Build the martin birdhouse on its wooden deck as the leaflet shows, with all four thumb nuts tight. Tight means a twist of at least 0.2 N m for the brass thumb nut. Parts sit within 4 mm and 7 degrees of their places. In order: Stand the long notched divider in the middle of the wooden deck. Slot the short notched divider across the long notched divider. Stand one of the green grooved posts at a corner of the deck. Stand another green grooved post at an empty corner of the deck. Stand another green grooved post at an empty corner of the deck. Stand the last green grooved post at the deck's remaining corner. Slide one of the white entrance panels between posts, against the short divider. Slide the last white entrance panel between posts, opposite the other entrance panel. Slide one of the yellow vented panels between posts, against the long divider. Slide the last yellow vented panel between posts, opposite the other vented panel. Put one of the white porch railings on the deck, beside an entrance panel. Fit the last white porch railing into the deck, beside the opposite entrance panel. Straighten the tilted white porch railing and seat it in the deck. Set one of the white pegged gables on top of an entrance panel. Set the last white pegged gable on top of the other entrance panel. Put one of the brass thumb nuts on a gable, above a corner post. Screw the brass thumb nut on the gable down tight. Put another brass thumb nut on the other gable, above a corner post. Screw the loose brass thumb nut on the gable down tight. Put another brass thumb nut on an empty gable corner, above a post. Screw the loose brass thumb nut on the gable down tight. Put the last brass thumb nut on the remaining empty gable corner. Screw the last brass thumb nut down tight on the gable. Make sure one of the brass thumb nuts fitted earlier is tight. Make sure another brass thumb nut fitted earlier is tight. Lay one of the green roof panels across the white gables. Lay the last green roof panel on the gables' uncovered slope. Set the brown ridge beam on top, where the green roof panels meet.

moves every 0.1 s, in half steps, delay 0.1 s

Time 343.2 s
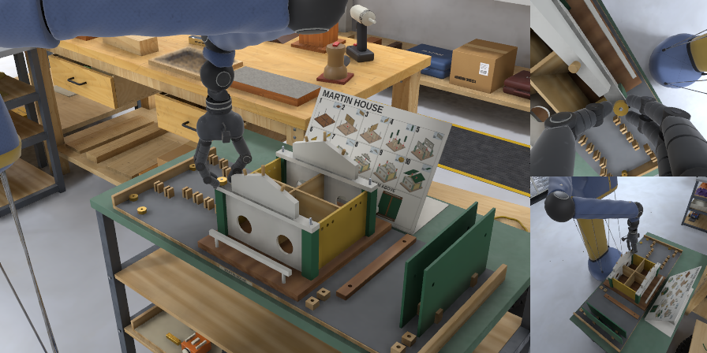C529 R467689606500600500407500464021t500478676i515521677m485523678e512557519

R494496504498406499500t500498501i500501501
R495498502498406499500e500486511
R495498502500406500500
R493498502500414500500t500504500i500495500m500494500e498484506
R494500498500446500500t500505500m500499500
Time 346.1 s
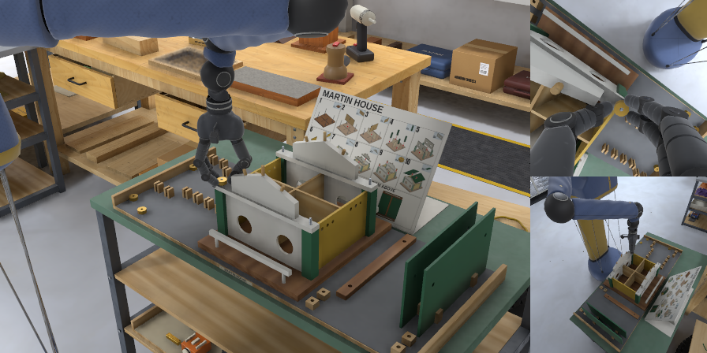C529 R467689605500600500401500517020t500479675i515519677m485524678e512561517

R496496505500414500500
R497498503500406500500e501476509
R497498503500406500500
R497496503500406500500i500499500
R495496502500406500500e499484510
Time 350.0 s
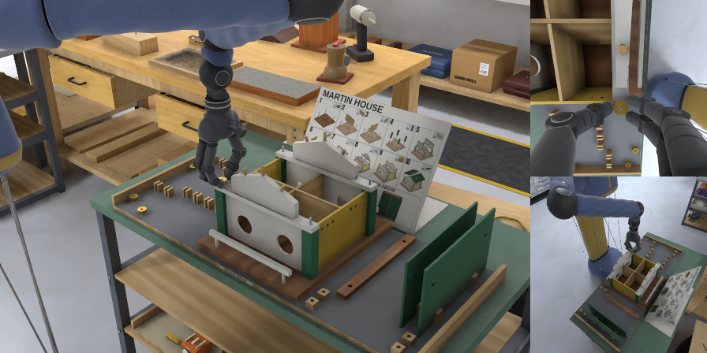C529 R467689607501600499449500414018t500480675i515520677m485523678e512554523

R491502501500430500500t500502501i500503501m500499500
R496498501503470499500
Rt500504500
R496498499500500500500t500499500
Rt500509497i500493498m500492498
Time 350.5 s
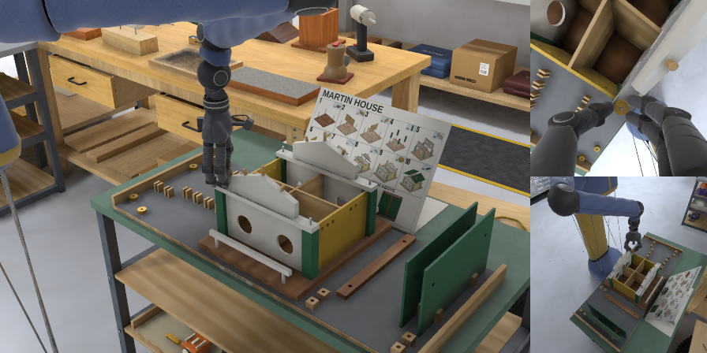C529 R466689607501600500479500402018t500481676i515523678m485522678e511553523

Rt500514494i500488496m500488496
R497498501500510500500e499498497
R498498499500526500500t500515493i500489496m500490496
R498496499500534500500t500517493i500487496m500487496
R498496499500536500500t500521491i500485495m500485495
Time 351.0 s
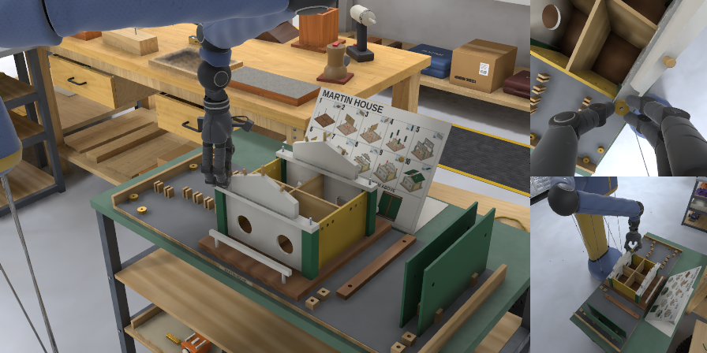C529 R466689607501600500466500406013t500483675i515520677m485519677e511554523

R498496499500538500500t500523489i500483494m500482493
R498498499500538500500t500526487i500480492m500480492
R499498497498538499500t500528485i500478491m500479491
R499498497498538499500e501502498
R499498497500538500500
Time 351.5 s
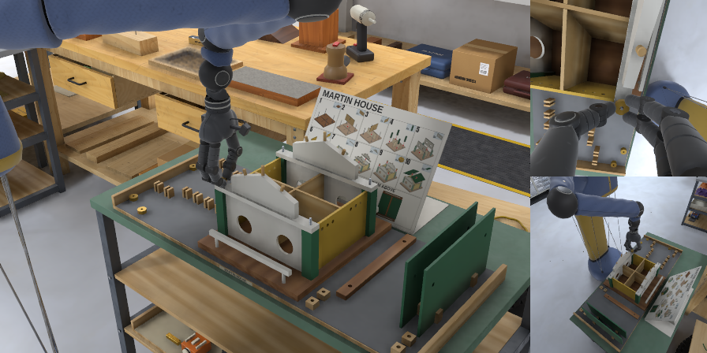C529 R467689607501600499436500423011t500484675i515519677m485518677e512556522

R499498497500538500500
R497496497500528500500
R496498499500514500500
R496498499
hold
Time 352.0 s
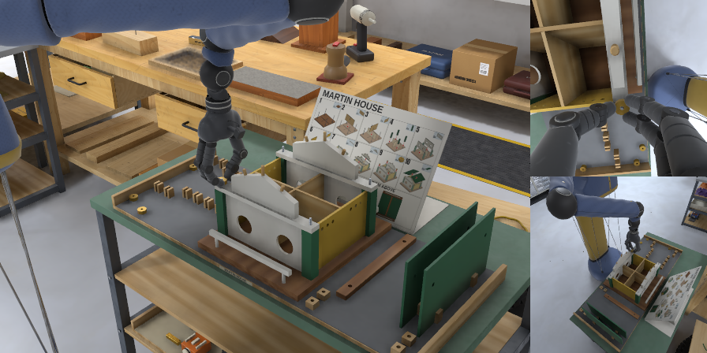C529 R467689607500600500420500439011t500484675i515519677m485518677e512557521

Rt500526486i500479491m500480491
Rt500513494i500490496m500490496
Rt500499500i500500501m500500501
Rt500498500i500502500m500502500
Rt500498500i500503500m500503500
R498498499t500499499
Ri500502500m500502500
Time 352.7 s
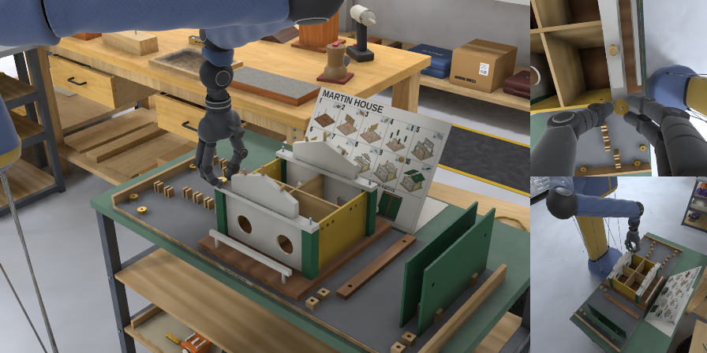C529 R467689607500600499420500440018t500480675i515522677m485521677e512557521

hold
Rm500501500
R496496501500476500500i500498500
R495496502500438500500
R493496502501414498500e499484510
R490496503501408498500t500497502i500501501m500501501
